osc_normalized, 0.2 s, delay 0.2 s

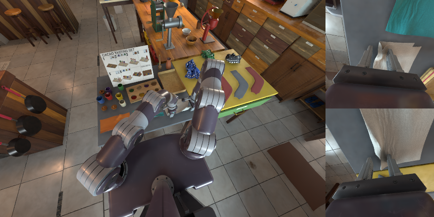R 386 -398 18, 0 -1 -100, 100 0 0, 41. L 382 -207 17, 0 0 -100, 100 0 0, 41. Base. Camera 6 -23 845, 47 -14 -87, -30 -96 0

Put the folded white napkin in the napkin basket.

[0.003, 0.001, -0.001, 0.000, 0.000, 0.000, 0.12, 0.000, 0.000, 0.000, -0.008, -0.004, -0.007, 0.12, 0.000, 0.000, 0.000]
